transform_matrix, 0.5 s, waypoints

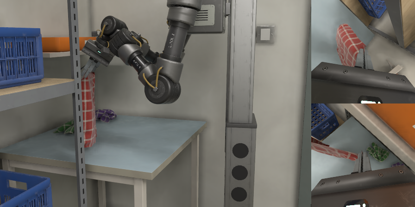R 537 -39 1100, 57 20 -79, 65 -71 29, 2. L 471 199 1101, 57 2 -82, 79 27 56, 2. Base. Camera -79 1489 1236, 21 -96 -18, -98 -21 -1
right matrix: 0.503 0.646 0.574 0.537 0.679 -0.707 0.200 -0.039 0.535 0.289 -0.794 1.100; gripper: 0.002
left matrix: -0.233 0.786 0.572 0.471 0.963 0.267 0.024 0.199 -0.134 0.557 -0.820 1.101; gripper: 0.002
base: 0.000 0.000 0.000

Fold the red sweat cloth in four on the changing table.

right matrix: 0.503 0.646 0.574 0.537 0.679 -0.706 0.200 -0.040 0.535 0.289 -0.794 1.100; gripper: 0.003
left matrix: -0.232 0.786 0.573 0.471 0.963 0.267 0.024 0.198 -0.134 0.557 -0.820 1.102; gripper: 0.003
base: 0.000 0.000 -0.001
